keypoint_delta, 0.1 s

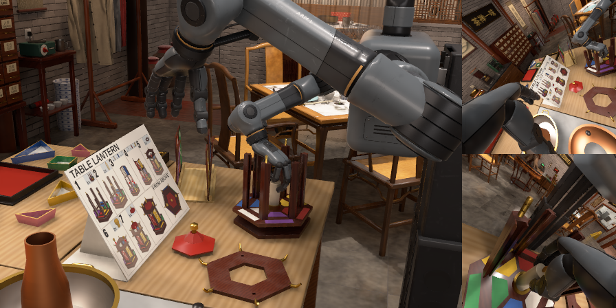R 147 587 1398, 0 100 -1, 80 0 -60, 22, tips 16 27 123, 25 66 124, 6 66 124, -14 42 57. L -73 239 853, 0 100 -1, 55 -1 -84, 96, tips 17 13 122, 29 -105 124, 6 -107 124, -18 -107 121. Base. Camera 712, 1 33 94, 100 -3 0

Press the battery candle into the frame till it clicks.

R500503501513500491489500509t505538484i498480493m500481491r500499501 L498500501501500499501500499t500500500i500499500m500501501r500500500
